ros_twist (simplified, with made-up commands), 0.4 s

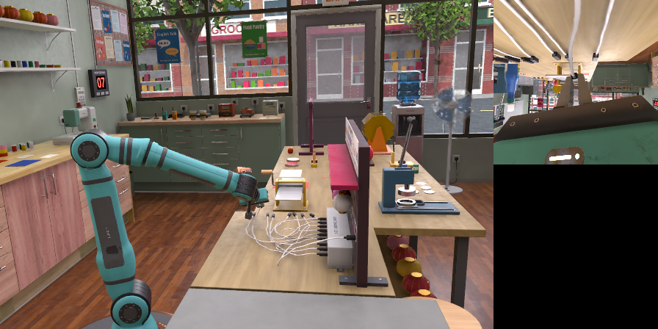R 484 365 68, 8 82 -56, -98 -5 -21, 10. Camera 837 -1277 611, -23 95 -22, 97 23 -4

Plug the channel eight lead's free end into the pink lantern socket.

twist: {linear: {x: 0.077, y: -0.138, z: 0.076}, angular: {x: -0.03, y: -0.48, z: -0.53}}
gripper: {position: 0.000}
